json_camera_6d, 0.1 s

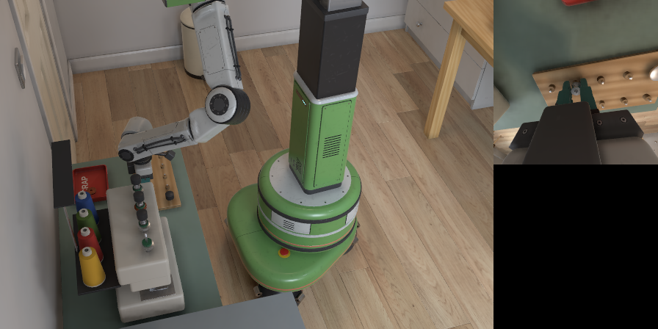R -318 70 1924, 0 73 69, -25 -67 70, 20. Base. Camera 2128, 0 -73 -69
{"arm": {"position": [-0.318, 0.070, 1.924], "rotation": [-0.969, 0.171, -0.180, -0.249, -0.665, 0.704], "gripper": 0.020}, "base": [0.000, 0.000, 0.000]}

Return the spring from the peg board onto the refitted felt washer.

{"arm": {"position": [-0.318, 0.070, 1.925], "rotation": [-0.969, 0.171, -0.180, -0.249, -0.665, 0.704], "gripper": 0.011}, "base": [0.000, 0.000, 0.000]}
